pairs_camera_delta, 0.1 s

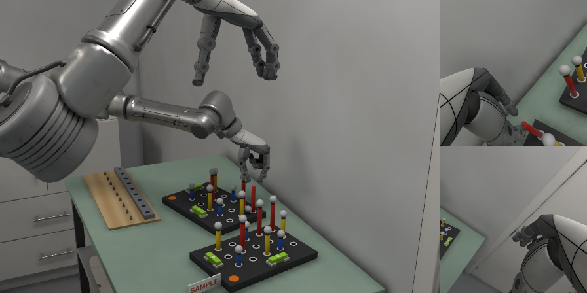R 18 -120 959, 0 93 36, 92 -14 37, 104, tips 9 -10 133, 25 112 135, 7 113 135, -11 113 131. L 96 88 1641, 0 93 36, -100 4 -8, 8, tips 16 -33 134, 16 -68 136, 7 -47 80, -11 -44 71. Base. Camera 792, 0 -93 -36

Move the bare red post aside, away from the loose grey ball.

R: position x=+0 y=+0 z=+0 | L: position x=+0 y=+4 z=+1 grip=+1 thumb thumb_x=+0 thumb_y=+0 thumb_z=+0 index index_x=+0 index_y=+0 index_z=+0 middle middle_x=+0 middle_y=+1 middle_z=+0 ring ring_x=+0 ring_y=+0 ring_z=+0 | base forward=+0 left=+0 turn_left=+0.0
